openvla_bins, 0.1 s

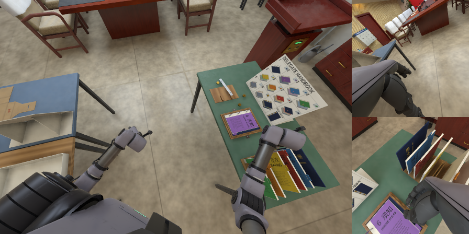R 534 100 712, 2 -38 92, 43 84 34, 15, tips 15 32 124, 22 62 125, 5 62 126, -12 62 122, -31 63 109. L -249 119 821, 4 34 94, 72 64 -26, 96, tips 15 12 123, 26 -105 124, 5 -106 125, -16 -106 122, -40 -102 103. Base. Camera 879, 0 -39 -92

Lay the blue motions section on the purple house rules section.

137 133 116 124 134 107 44 128 128 128 128 128 128 128 128 128 128 128 128 128 128 128 128 128 128 128 128 128 255 128 128 128 128 128 128 128 128 128 128 128 128 128 128 128 128 128 128
